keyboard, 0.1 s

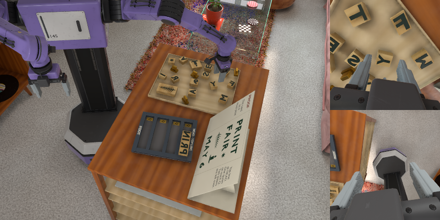R -401 816 706, 0 100 0, -100 0 -8, 94. L 287 1073 1049, 0 100 0, 26 0 -97, 52. Base. Camera 1156, 1 79 61, 100 -1 0

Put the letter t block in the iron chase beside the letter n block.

L> d11 w20 q7
